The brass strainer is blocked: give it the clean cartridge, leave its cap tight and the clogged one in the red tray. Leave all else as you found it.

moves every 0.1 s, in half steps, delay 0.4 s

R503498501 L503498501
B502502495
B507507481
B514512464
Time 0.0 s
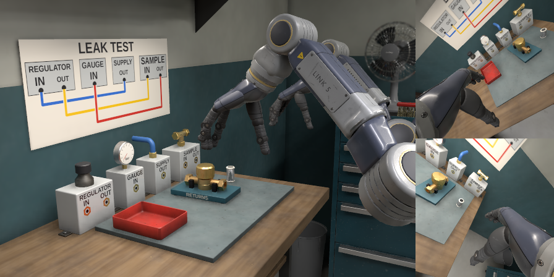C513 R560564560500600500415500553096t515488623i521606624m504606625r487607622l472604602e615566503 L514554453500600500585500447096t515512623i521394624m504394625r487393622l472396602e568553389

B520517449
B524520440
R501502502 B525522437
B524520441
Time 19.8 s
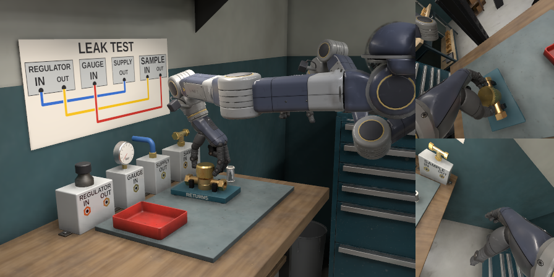C513 R570564587500600500435500576096t515488623i521606624m504606625r487607622l472604602e605566516 L498588530481598508409480537048t515488625i524424626m506425626r490460566l479461560e518531472

L503498503501440502500t502479496i498513497m500512497r500500497
L504498505500418500500r500500497l501500498
L502498506500402500500r500500497l501499498e490514448
L502498504501394502500r500500497l500499498
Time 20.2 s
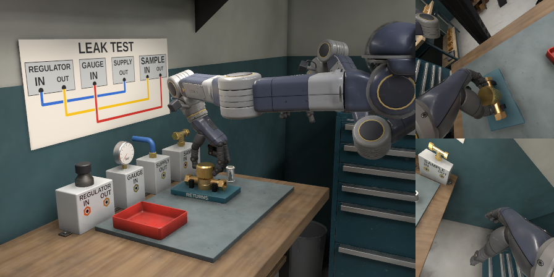C513 R570564587500600500435500576096t515488623i521606624m504606625r487607622l472604602e605566516 L497588530480598505406480528045t514485625i525424626m506425625r490460564l479461558e517531471

L500498504501390502500e492512428
L499498503500390500500t502478496r500499497l500500498
L499498503500390500500e498496436
L498498501500392500500l500499498
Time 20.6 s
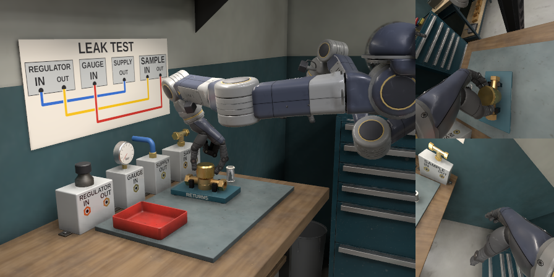C513 R570564587500600500435500576096t515488623i521606624m504606625r487607622l472604602e605566516 L497588530481598492409479465044t515485624i524425625m506426625r491460561l479460555e515534459

L498498501500394500500r499499499
L500498500500396500500e501472470
L499498498500400500500
L499498498498404501500t504478496r500499499l500500499
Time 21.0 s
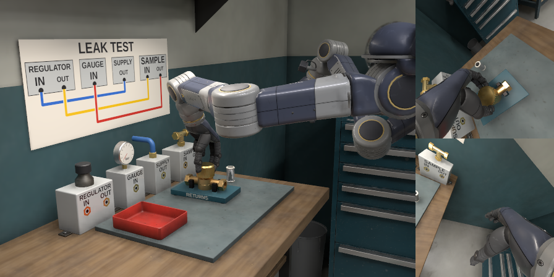C513 R570564587500600500435500576096t515488623i521606624m504606625r487607622l472604602e605566516 L497588531493598480465479409044t515485625i524425625m506426625r491460558l479460553e515534445

L501498497498402501500
L501498497500400500500
L503498497499396498500
L503498497497392499500e497482557
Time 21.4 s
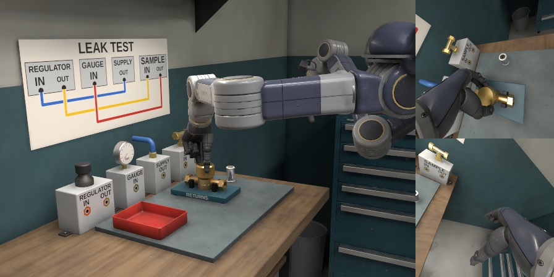C513 R570564587500600500435500576096t515488623i521606624m504606625r487607622l472604602e606566516 L496588531508598481538480410044t514485624i524425625m506426625r490459557l478459552e515528440

L505498496497390499500
L505498496497388499500e501498566
L505498496499388498500
L507498497499390498500e507506571
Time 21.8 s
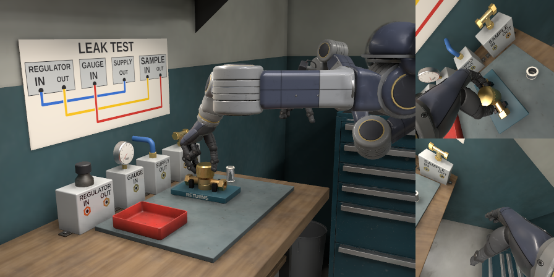C513 R570564587500600500435500576096t515488623i521606624m504606625r487607622l472604602e605566516 L496588530519598493590479461044t514485624i524425625m506426625r490458556l478459551e514523446

L507498497497390499500e510512567
L508498499497392499500e512518562
L509498501499410498500e511520547
L509498501499432498500t504483498i499509499m500508498r500499500e508512536
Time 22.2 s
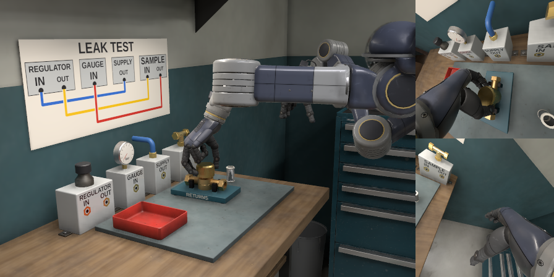C513 R570564587500600500435500576096t515488623i521606624m504606625r487607622l472604602e606566516 L496588529520598508593479531044t514485624i524425625m506426625r490458556l478459551e515524456

L507498501499458498500t501494500i500503500m500503500e507508523
L505498502499482498500t500501500i500499500m500499500r500501500
L503498501501504497500t500502500i500498500m500498500r500501500
L503498501501522497500t501503500i500497500m500497500
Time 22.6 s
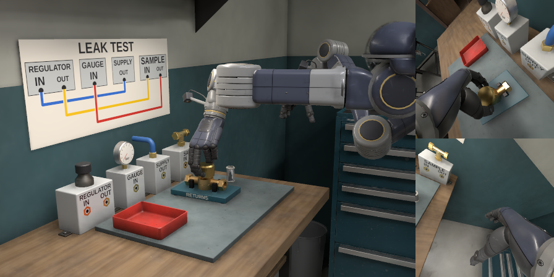C513 R570564587500600500435500576096t515488623i521606624m504606625r487607622l472604602e605566516 L496588529508598519540480589044t514485624i524425625m506426625r490458556l478459551e517527469

L501498502500546500500t500504500i500497500m500497500
L501498502500570500500t501506500i499492500m500491500r500500503l500500503
L501498502500590500500t501504500r500501503l500501503e492480458
L501498502500604500500t501502500m501495500r500501507l501502506
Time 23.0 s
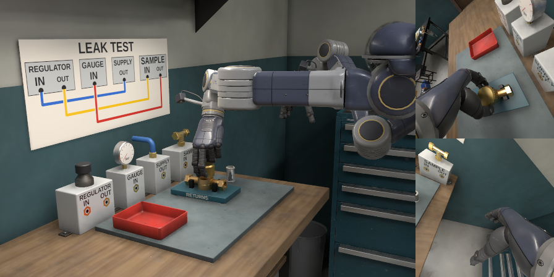C513 R570564587500600500435500576096t515488623i521606624m504606625r487607622l472604602e605566516 L496588529507598520532479592049t514487625i525423626m506423626r490458556l478459551e517527469

L499498503500608500500i500499500l500501503e493484445
L502498504500610500500l500500503
L502498506500610500500r500500502l500500502e497502439
L504498505500610500500t500499500r500500502
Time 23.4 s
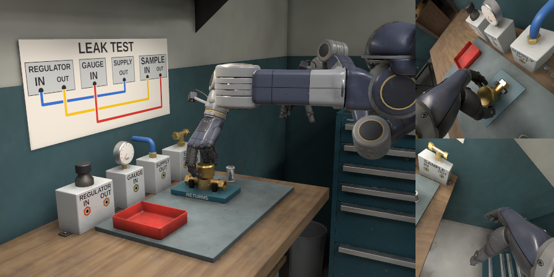C513 R570564587500600500435500576096t515488623i521606624m504606625r487607622l472604602e605566516 L496588530516598513577479560062t515492625i524415626m506415626r490459559l478459554e515524460

L504498505502608499500r500500502e501510450
L506498504502604499500l501500501
L506498504500600500500
L506498504500598500500e501530487
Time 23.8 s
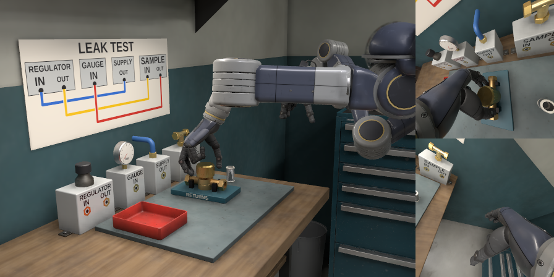C513 R570564587500600500435500576096t515488623i521606624m504606625r487607622l472604602e605566516 L496588530521598496596479482063t515492625i524415626m507414626r490460564l478460558e514524447

L505498502502596499500
L506498500502596499500l500501501
L508500499501598502500e499528524
L508500499501602502500e499518535
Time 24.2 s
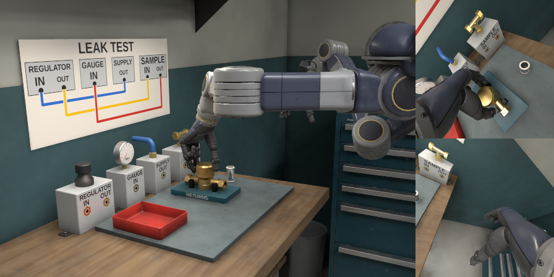C513 R570564587500600500435500576096t515488623i521606624m504606625r487607622l472604602e605566516 L496588531512598482555478420062t515492625i524415626m507414626r490460566l479460559e515528440

L508498499500606500500e500516552
L508498499500608500500e500510565
L507498497500610500500e502500575
L507498495500610500500e506492578
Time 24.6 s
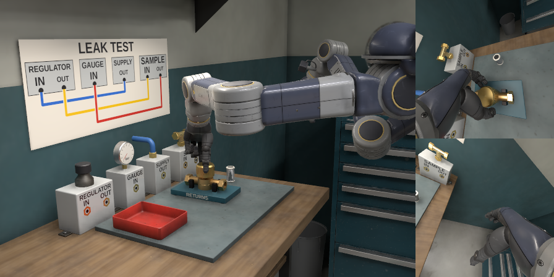C513 R570564587500600500435500576096t515488623i521606624m504606625r487607622l472604602e605566516 L497588531497598479487479403062t515492625i524415626m507414626r490460566l479461560e515534444

L507498495501610502500e509484574
L504498494501612502500e512482577
L504498494500604500500t500496500i500504500m500505500
L502498495500584500500
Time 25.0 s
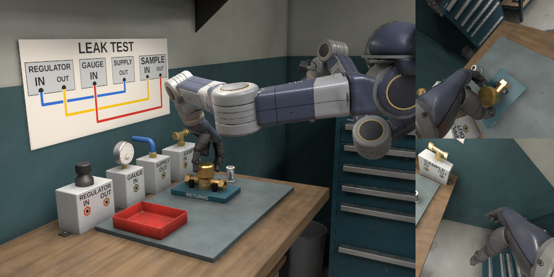C513 R570564587500600500435500576096t515488623i521606624m504606625r487607622l472604602e605566516 L497588531484598488420480444062t515492625i524415626m507414626r490460566l479461560e515535458

L502498495498560501500t500496500i500504500m500505500
L503498497498532501500t500496500i500505500m500506500
Lt500496500i500505500m500506500
Lt500501500i500505500m500506500
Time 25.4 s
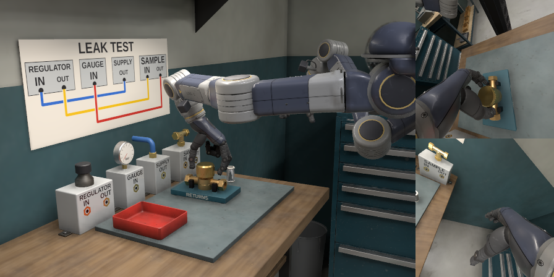C513 R570564587500600500435500576096t515488623i521606624m504606625r487607622l472604602e606566516 L498588530480598504404480518058t515490625i524417626m507417626r490460566l479461560e518532471

Li500506500m500506500
L503498501501496502500t500499500i500501500m500502500
L503498501501486502500t500491499i499504499m500504498r500500499l500499499
L503498501500470500500t501483498i499508498m499508497r500500497l501500497e498500494
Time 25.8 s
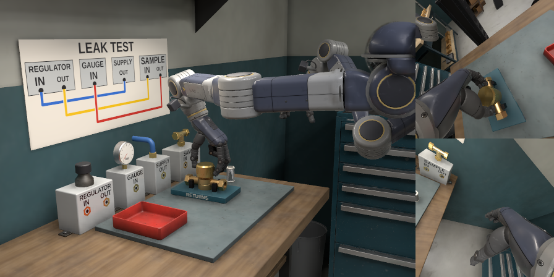C513 R570564587500600500435500576096t515488623i521606624m504606625r487607622l472604602e606566516 L497588530482598508409480537049t515487625i524423626m507424626r490460566l479461560e518531473

L503498501500448500500t501479497i499511498m499510497l501500497
L502498504501426502500r500500497l501500497
L502498504501406502500t503479496i499512498m500511497r500500497l501500497e489514451
L502498504500394500500
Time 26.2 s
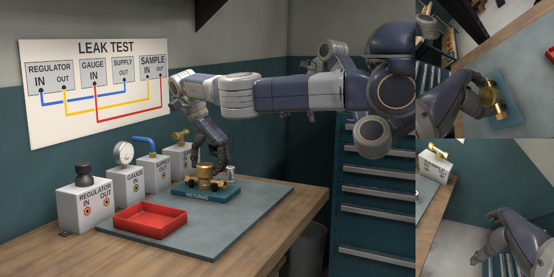C513 R570564587500600500435500576096t515488623i521606624m504606625r487607622l472604602e606566516 L498588530481598507408479533047t515487625i524424626m507425626r490460566l479461560e518532472

L501498502500390500500i498512498r500500497l500500498e490508428
L501498502501390502500
L501496502501390502500t505479496r499500497l500499498
L500496500500390500500e500494437
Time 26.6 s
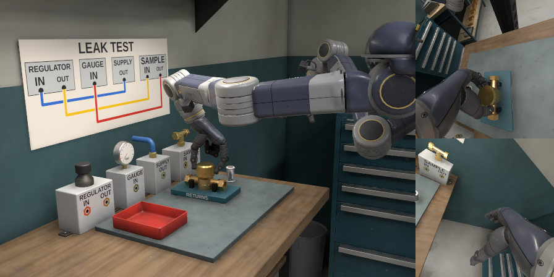C513 R570564587500600500435500576096t515488623i521606624m504606625r487607622l472604602e606566516 L497588531480598494406479472044t514485624i525425625m506427625r491460561l480461555e516534461

L500498500500394500500
L502498499498398501500m500510498r500499499l500499499
L502496499498402501500e500464478
L504498498498404501500
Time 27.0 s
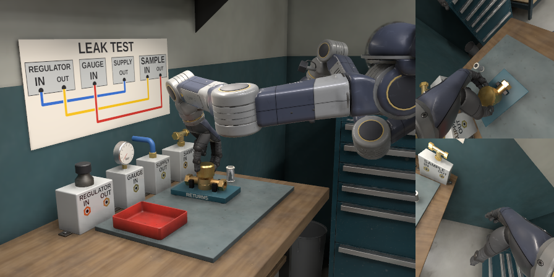C513 R570564587501600500435500576096t515488623i521606624m504606625r487607622l472604602e605566516 L497588531492598481458479411044t513485624i524426625m506427625r490460558l479460553e515535446

Re501500502 L504498498498402501500r500499499l500499499e499476507
L504498498498400501500
L506498498498398501500
L506498498497394499500t506478496r500498499e497478551
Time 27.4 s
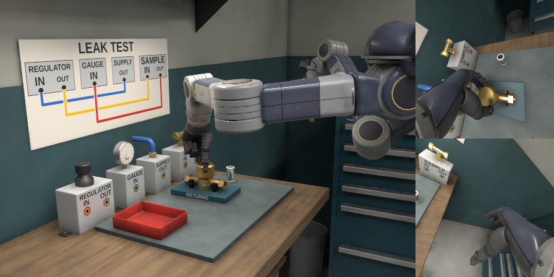C513 R570565587501600500435500576096t515488623i521606624m504606625r487607622l472604602e605566516 L496588531507598481531479407044t514485624i524426625m506427625r490459557l479459552e515528439

L506498498497392499500
L506498498497390499500
L508498499497388499500e503498572
L508498499497390499500e506504573
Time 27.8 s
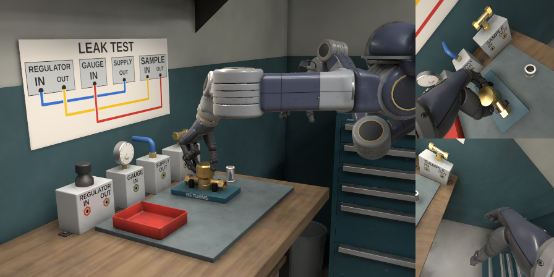C513 R570564587500600500435500576096t515488623i521606624m504606625r487607622l472604602e605566516 L496588530519598491587479455044t513485624i524426625m505427625r490458556l478458551e514524445

L509498501499390498500e509512570
L509498501499390498500e510520563
L507498501499400498500e511518554
L507498501499420498500e510508546
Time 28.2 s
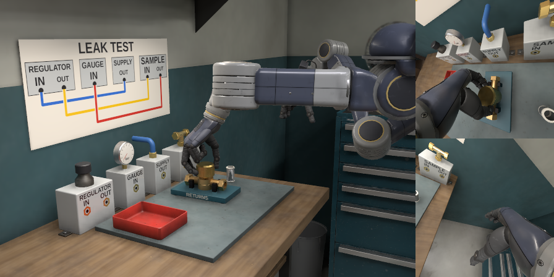C513 R570564587500600500435500576096t515488623i521606624m504606625r487607622l472604602e605566516 L496588529519598508591479535044t514485624i524426625m505427625r490457556l478458551e515524458

L505494502500448500500
Re500500500 L503488503500478500500e504488516
L503486503e503480507
Lt503480497i498514497
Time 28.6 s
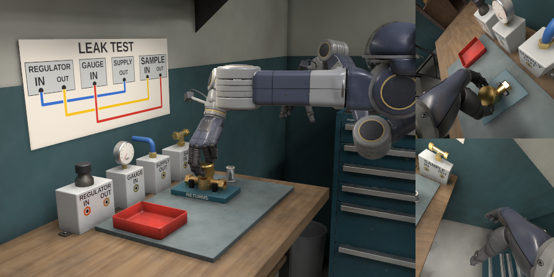C513 R570564587500600500435500576096t515488623i521606624m504606625r487607622l472604602e606566516 L497588529509598519541479589044t515485624i524425626m505427626r490457556l478458551e517527469

hold
hold
L501478502e502482506
L501460502500504500500e504460505
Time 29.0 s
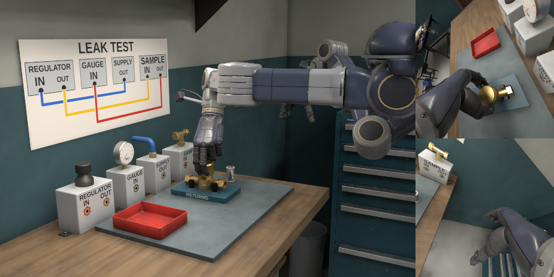C513 R570564587501600500435500576096t515488623i521606624m504606625r487607622l472604602e606566516 L497587529506598520525479594044t516484624i524424626m505427626r490457556l478458551e517525470

L501446497500524500500t500481496e505438496
L497440486500548500500e501438471
L484454457500572500500e494450431
L471480430500590500500e487482393
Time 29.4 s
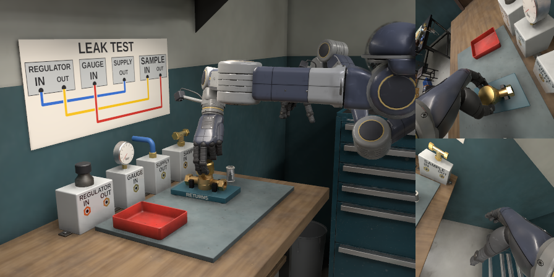C513 R570564587501600500435500576096t515488623i521606624m504606625r487607622l472604602e606566516 L496584530506598520526479594043t517484624i523425625m506428626r490457556l478458551e517521470

L467500420500598500500e487518373
L469512429502600499500
L478538453500600500500t500480496i499512497m501508497
L493562477501598502500e508542423
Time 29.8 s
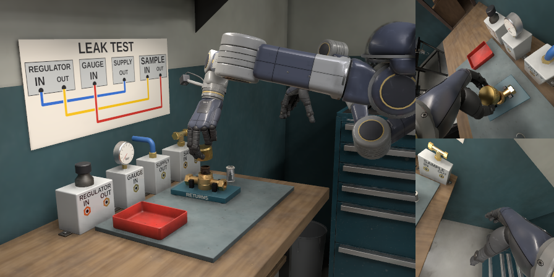C513 R570564587500600500435500576096t515488623i521606624m504606625r487607622l472604602e606566516 L494574523514598516563479575043t516485624i523425625m506428626r490457556l478458551e516510455

L501578493501594502500e508546445
L503580501501588502500e506550463
L503566503500566500500
L503546501500540500500
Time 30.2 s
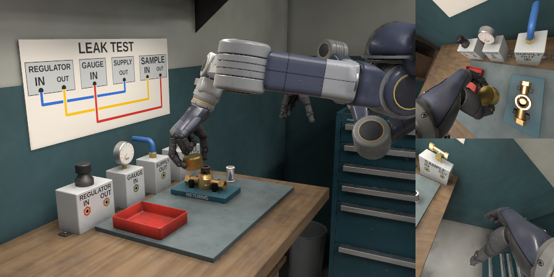C513 R570564586501600500435500576096t515488623i521606624m504606625r487607622l472604602e605566516 L488579510521598504595478521043t516485624i523426625m506428626r490457556l478458551e516516436

L504532500500518500500
L504522500
L504512500
hold
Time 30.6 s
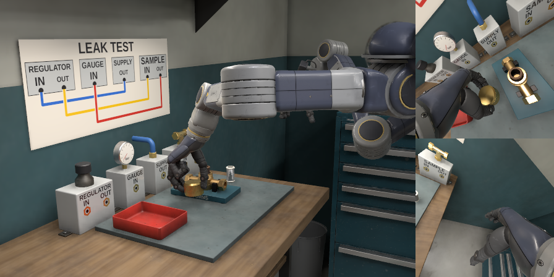C513 R570564587500600500435500576096t515488623i521606624m504606625r487607622l472604602e606566516 L488596509519598490588478457043t515485624i524426625m507428625r490457556l478458551e518527426

hold
L502498499t500484498i499508499m500506498
L502498499501498502500t500495500i500503500m500502500
Lt500501500i500499500m500499500
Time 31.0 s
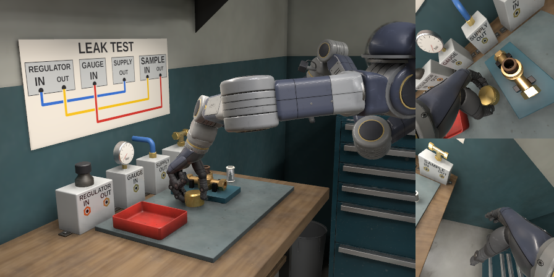C513 R570564587500600500435500576096t515488623i521606624m504606625r487607622l472604602e606566516 L488601509519598490586479453043t515485624i524426625m507428625r490457556l478458551e518529426

L502496499t501502500i500498500m500498500
L504480498t501503500i500497500m500497500
L504458500500504500500t500503500i500496500m500496500e499476498
L504432500502510504500t500506500i500492500m500489500r500502504l500502504e503464492
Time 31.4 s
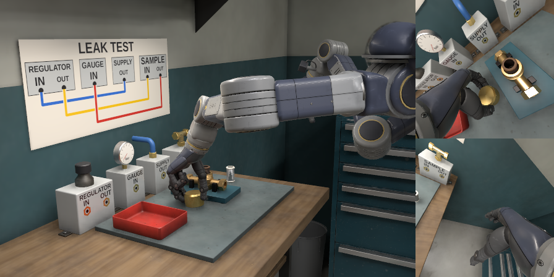C513 R570564587500600500435500576096t515488623i521606624m504606625r487607622l472604602e606566516 L488601509518598490586479454045t514486624i524425625m507427626r490457556l478458551e518529425

L507412506505518507500t500494500i500501500m500499500r500503510l501503509e507462484
L518410527509532511500t500491500i499505500m500505499l501502507e505468491
L530420557512542514500t500496500i500503500m500504500l500500505e498476512
L539454586512542514500t500496500i500502500m500502500l500500501e488496535
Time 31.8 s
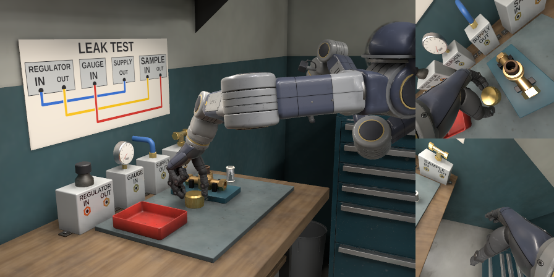C513 R570564587501600500435500576096t515488623i521606624m504606625r487607622l472604602e606566516 L488595509518598490585480452052t515490624i524421625m507423626r490457556l478458551e519525424

L541488596512536513500t500499500i501500500m500499500e483514552
L531514570509524507500t500499500i500501500
L515524531506514504500
L507518506505506502500i499500500
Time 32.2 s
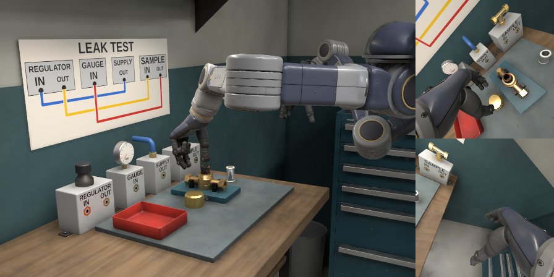C513 R570564587500600500435500576096t515488623i521606624m504606625r487607622l472604602e605566516 L492577518506600494572492431046t515484624i524423625m507424625r490460566l479461559e519519426

L506504498503502501500
hold
L503498501
L503502501t500496500i500504500m500504500
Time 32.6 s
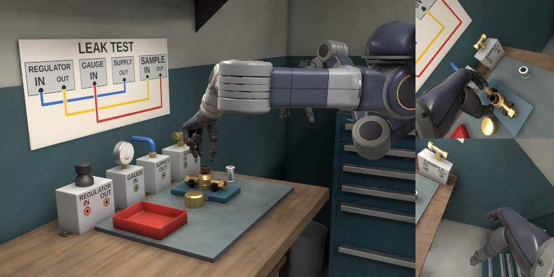C513 R570565587501600500435500576096t515488623i521606624m504606625r487607622l472604602e605566516 L496580531500600499560499420045t515483625i524424625m507423625r490460566l479461559e517524431

L502514499t500495500i500505500m500505500
L500526496t500495500i500505500m500505500
L500530496t500495500i500505500m500505500
L502528499t500496500i500505500m500505500
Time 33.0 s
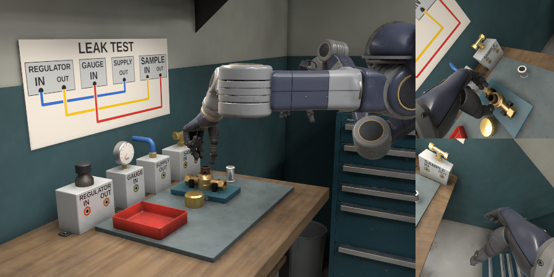C513 R570564587500600500435500576096t515488623i521606624m504606625r487607622l472604602e605566516 L496581531500600500559500419045t515483625i523424625m507423625r490460566l479461559e517524431

L503516501t500495500i500505500m500505500e499502503
L504504500t500495500i500505500m500505500e499494503
Lt500495500i500505500m500505500e500502500
Lt500499500i500505500m500505500
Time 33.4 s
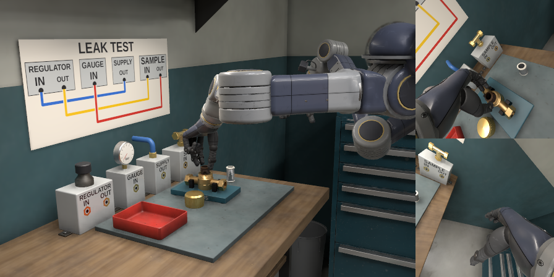C513 R570564587500600500435500576096t515488623i521606624m504606625r487607622l472604602e605566516 L496586530500600500559500419032t515477625i523430625m507430625r490460566l479461559e517528430

Lt500501500i500503500m500505500
Lt500495498i500501499m500501499
Lt501487497i500502499m500502499r500500498l500499499
Lt501482495i499505498m499504497r500500497l501500497
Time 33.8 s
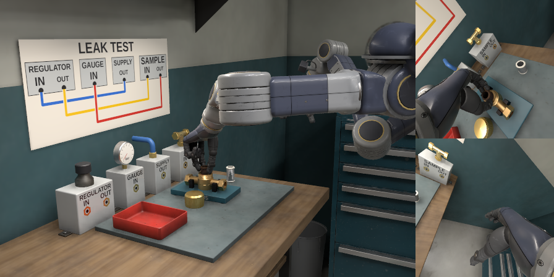C513 R570564587500600500435500576096t515488623i521606624m504606625r487607622l472604602e606566516 L496588530500600500559500419022t515473625i523436626m507436625r490460566l479461559e517528430

L502494499t501485496i499507498m499506497l501499497
L502482499i499508498m499507497r500500497
L502466499r500500497l500500498
L502448499m500506498l500500498
